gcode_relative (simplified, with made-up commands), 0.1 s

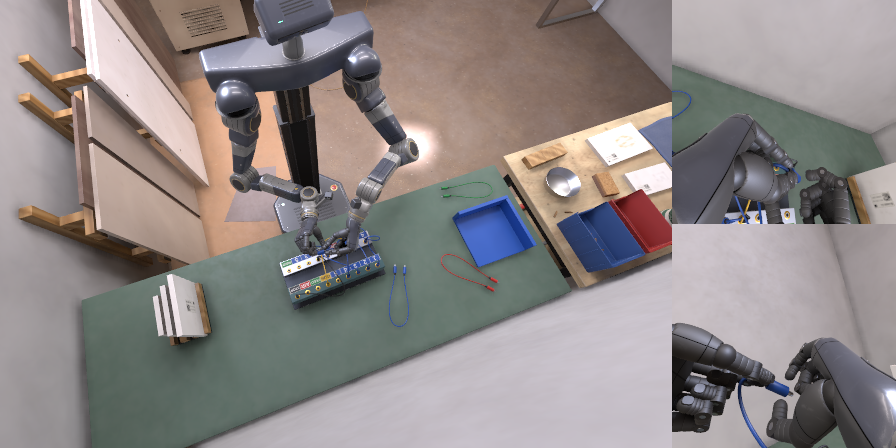R 563 -113 1131, 96 12 -24, 26 -67 70, 14, tips 17 26 106, 17 68 107, 7 43 74, -10 40 66, -22 39 59. L 563 -84 1154, -1 -91 -42, -96 -10 25, 0, tips 15 -36 125, 16 -55 126, 6 -43 72, -10 -41 64, -21 -39 58. Base. Camera 821 -166 2131, -32 13 -94, 35 94 1

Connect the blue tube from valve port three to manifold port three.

T1 G91 G1 X-6.2 Y-2.7 Z-0.1 A0.0 B0.0 C0.0 S14.7
T1 M100 (little) 0.6 -0.2 1.6
T2 G91 G1 X-0.3 Y0.0 Z0.1
